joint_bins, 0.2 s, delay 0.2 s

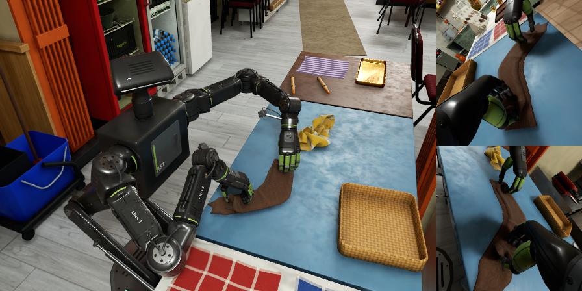R joints 70 25 -63 130 58 -93 48, 355 8 827, -2 -1 -100, 72 70 -2, 37, tips 15 21 124, 20 73 125, 4 72 125, -12 70 121, -28 72 109. L joints 98 69 -93 107 114 -63 -36, 438 245 827, -1 1 -100, -36 93 2, 37, tips 15 -20 124, 21 -73 125, 4 -72 125, -12 -71 121, -28 -72 109. Torso joints 234. Base. Camera 725 -786 1661, -39 72 -58, 89 46 -3

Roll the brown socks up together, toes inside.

129 128 128 128 129 127 128 91 128 129 128 128 128 128 128 128 128 128 128 128 128 128 128 128 128 128 128 128 127 128 91 128 128 128 128 128 128 128 128 128 128 128 128 128 128 128 128 128 128 128
